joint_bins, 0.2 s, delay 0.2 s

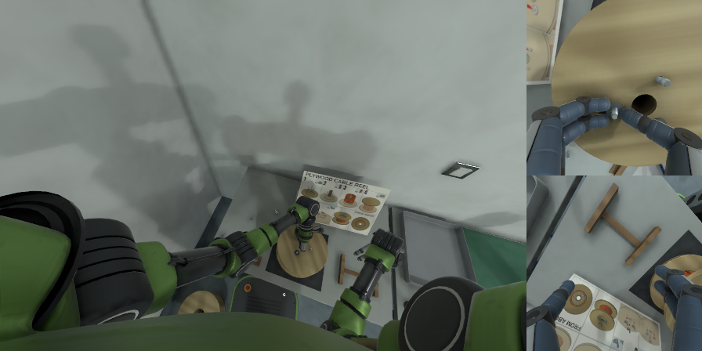R joints 31 -17 113 -18 -60 -152, 352 -422 188, 0 0 -100, -56 83 0, 112, tips 0 -65 145, 12 64 147, -12 64 147. L joints -43 20 59 31 -104 52, 371 -130 116, 0 0 -100, -99 -14 0, 13, tips 0 16 129, 12 -14 131, -12 -13 131. Torso joints 842. Base. Camera 103 9 1033, 55 9 -83, 15 -99 0

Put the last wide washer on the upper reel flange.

128 128 128 128 128 128 227 128 128 128 128 128 128 128 128 128 128 128 128 128 128 128 59 128 128 128 128 128 128 128 128 128 128 128 128 128
